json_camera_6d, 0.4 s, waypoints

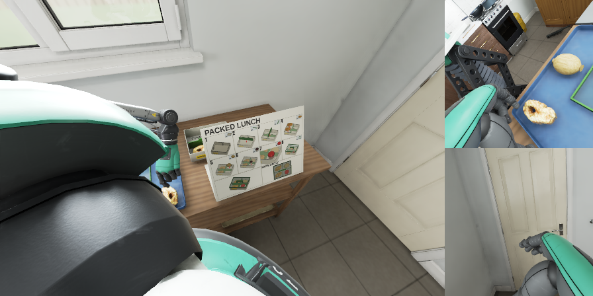R 424 -81 172, 10 -20 97, 95 -28 -16, 96, tips 15 -12 123, 21 106 124, 4 106 125, -13 107 122, -28 104 102. L -197 105 561, 0 64 77, 3 -77 64, 43, tips 15 -7 124, 15 -86 125, 6 -43 74, -10 -40 66, -21 -39 59. Base. Head 40 48. Camera 1455, -1 -66 -75
{"right": {"position": [0.424, -0.081, 0.172], "rotation": [-0.309, -0.938, -0.160, 0.946, -0.285, -0.155], "gripper": 0.096, "thumb": [0.015, -0.012, 0.123], "index": [0.021, 0.106, 0.124], "middle": [0.004, 0.106, 0.125], "ring": [-0.013, 0.107, 0.122], "little": [-0.028, 0.104, 0.102]}, "left": {"position": [-0.197, 0.105, 0.561], "rotation": [-1.000, -0.024, 0.020, 0.031, -0.768, 0.639], "gripper": 0.043, "thumb": [0.015, -0.007, 0.124], "index": [0.015, -0.086, 0.125], "middle": [0.006, -0.043, 0.074], "ring": [-0.010, -0.040, 0.066], "little": [-0.021, -0.039, 0.059]}, "base": [0.000, 0.000, 0.000], "head": [0.699, 0.838]}

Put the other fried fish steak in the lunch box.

{"right": {"position": [0.425, -0.081, 0.172], "rotation": [-0.309, -0.938, -0.160, 0.946, -0.285, -0.155], "gripper": 0.096, "thumb": [0.015, -0.012, 0.123], "index": [0.021, 0.106, 0.124], "middle": [0.004, 0.106, 0.125], "ring": [-0.013, 0.107, 0.122], "little": [-0.028, 0.104, 0.102]}, "left": {"position": [-0.217, 0.148, 0.547], "rotation": [-0.955, -0.225, 0.195, 0.298, -0.723, 0.624], "gripper": 0.044, "thumb": [0.015, -0.007, 0.124], "index": [0.015, -0.086, 0.125], "middle": [0.006, -0.043, 0.074], "ring": [-0.010, -0.040, 0.065], "little": [-0.021, -0.039, 0.059]}, "base": [0.000, 0.000, 0.000], "head": [0.699, 0.838]}
